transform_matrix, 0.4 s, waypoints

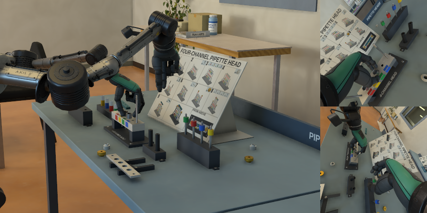R 612 -210 220, 1 1 -100, 49 87 1, 33, tips 15 23 124, 24 71 125, 6 71 125, -10 40 66, -22 39 60. L 592 -7 89, 1 1 -100, -91 42 -1, 24, tips 15 -26 124, 24 -65 126, 7 -65 126, -10 -41 61, -22 -40 55. Base. Camera -50 -1624 548, 41 88 -24, 91 -42 0
right matrix: -0.871 0.491 0.006 0.612 0.491 0.871 0.006 -0.210 -0.002 0.008 -1.000 0.220; gripper: 0.033; thumb: 0.015 0.023 0.124; index: 0.024 0.071 0.125; middle: 0.006 0.071 0.125; ring: -0.010 0.040 0.066; little: -0.022 0.039 0.060
left matrix: -0.416 -0.909 0.011 0.592 -0.909 0.416 0.008 -0.007 -0.012 -0.007 -1.000 0.089; gripper: 0.024; thumb: 0.015 -0.026 0.124; index: 0.024 -0.065 0.126; middle: 0.007 -0.065 0.126; ring: -0.010 -0.041 0.061; little: -0.022 -0.040 0.055
base: 0.000 0.000 0.000

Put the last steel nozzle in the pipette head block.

right matrix: -0.870 0.492 0.018 0.612 0.493 0.870 0.009 -0.210 -0.011 0.016 -1.000 0.220; thumb: 0.014 0.023 0.124; index: 0.024 0.071 0.126; ring: -0.010 0.041 0.067; little: -0.021 0.039 0.059
left matrix: -0.416 -0.909 0.011 0.592 -0.909 0.416 0.008 -0.007 -0.012 -0.007 -1.000 0.090; gripper: 0.032; thumb: 0.015 -0.023 0.124; index: 0.024 -0.071 0.126; middle: 0.007 -0.070 0.126; ring: -0.010 -0.040 0.064; little: -0.021 -0.039 0.058
